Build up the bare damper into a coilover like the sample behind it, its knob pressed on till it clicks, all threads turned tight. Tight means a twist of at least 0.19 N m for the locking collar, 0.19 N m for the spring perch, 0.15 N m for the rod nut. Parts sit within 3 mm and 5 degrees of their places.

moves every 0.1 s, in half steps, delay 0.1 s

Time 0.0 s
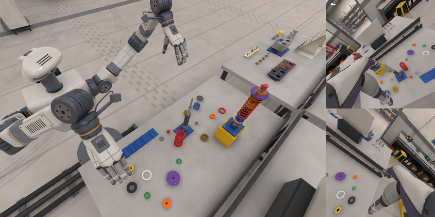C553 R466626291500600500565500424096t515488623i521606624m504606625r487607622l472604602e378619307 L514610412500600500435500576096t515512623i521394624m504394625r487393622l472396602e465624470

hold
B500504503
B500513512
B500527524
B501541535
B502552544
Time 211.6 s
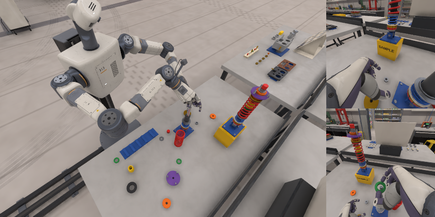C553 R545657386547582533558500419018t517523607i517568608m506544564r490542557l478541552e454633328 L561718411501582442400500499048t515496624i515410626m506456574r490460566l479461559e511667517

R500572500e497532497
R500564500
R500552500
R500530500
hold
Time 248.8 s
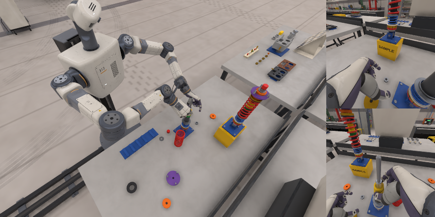C553 R544686385547582533558500419016t515525624i515567625m506545562r490543556l478542551e453634327 L561717411501582442400500499048t515496624i515410626m506456574r490460566l479461559e511667517

Rt500497500i500503500
R500502500t500495500i500505500
Rt500492500i500509500m500499505r500498504l500498504
Rt500494500m500499506r500499504l500499503
Rm500501507r500498507l501498506
Rm500500506l501500503
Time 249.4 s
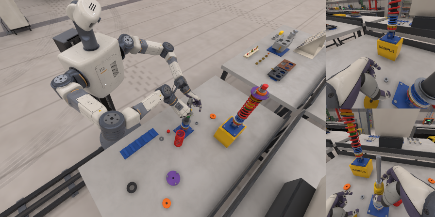C553 R544686385547582533558500419028t515517624i515576625m506544566r490541559l478541553e453634327 L561718411501582442400500499048t515496624i515410626m506456574r490460566l479461559e511667517

Rm500500505r500500504l500500503
Rm500499504r500500502l500500502
Rr500500502
hold
Rr500500501l501500501
Rr500500501
Rl501499501
R489498494 L496510507
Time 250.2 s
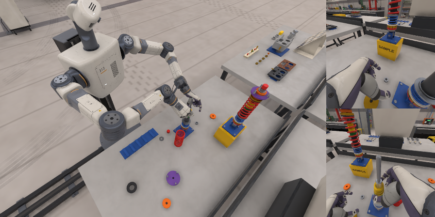C553 R544686385547582533558500419030t515515624i515577625m506543574r490541566l479540559e453634327 L561717411501582442400500499048t515496624i515410626m506456574r490460566l479461559e511667517

R473494482 L491526521
R462502461t500488500i500512500 L483552539
R458522438i500513500e454506449 L473574556
R462552420e443520444 L473582559e476512527
R467574407e438532445 L477568550e473508529
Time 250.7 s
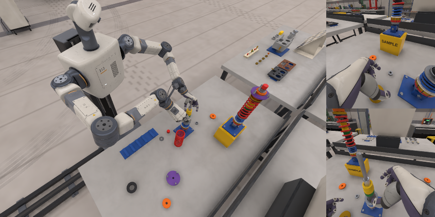C553 R536690374547582533558500419047t515505624i515589625m506543574r490540566l479539559e444635318 L557731420501582443400500499048t515496624i515410626m506456574r490460566l479461559e505669523

R474574412e442536455 L487540530
R481560428e456524468 L493520515
R489536457e473516482
hold
hold
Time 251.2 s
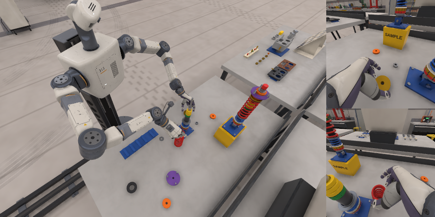C553 R532702359547582533558500419048t515503624i515590625m506543574r490540566l479539559e435641311 L555736424501582442400500499048t515496624i515410626m506456574r490460566l479461559e503670526

hold
hold
R500514500
R500530500
R498540502
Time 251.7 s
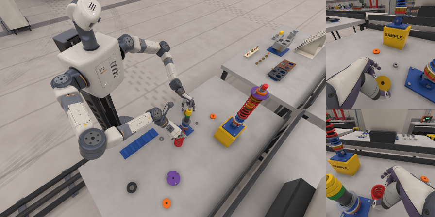C553 R532703359547582533558500419048t515503624i515590625m506543574r490540566l479539559e435642311 L555736424501582442400500499048t515496624i515410626m506456574r490460566l479461559e503670526

R500536502
R500530500
R500526500
R500516500
hold
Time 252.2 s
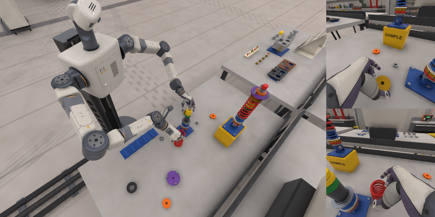C553 R532711360547582533558500419048t515503624i515590625m506543574r490540566l479539559e435648312 L555736424501582442400500499048t515496624i515410626m506456574r490460566l479461559e503670526

hold
Rt500506500i500495500
hold
Rt500506500i500495500
Rt500505500i500495500
Rt500505500i500495500
